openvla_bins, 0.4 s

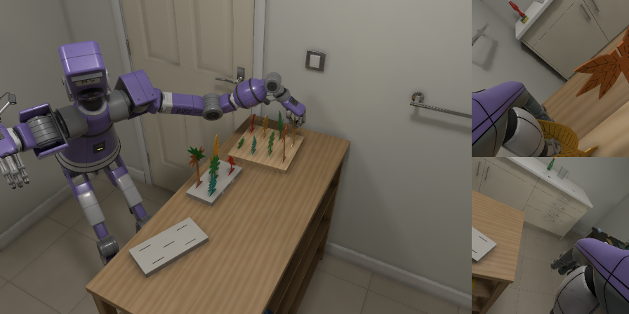R -611 37 1079, 0 79 61, 63 47 -62, 96, tips 15 -12 123, 21 106 124, 4 106 125, -13 107 122. L 257 -138 1677, 9 67 74, -91 -25 33, 0, tips 15 -40 124, 21 -54 125, 4 -53 126, -13 -47 122. Base. Camera 1042, 0 -79 -61

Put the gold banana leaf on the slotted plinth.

128 128 128 128 128 128 255 128 128 128 128 128 128 128 128 128 128 128 128 128 114 117 128 128 128 0 128 128 128 128 128 128 128 128 128 128 128 128 128 128 128
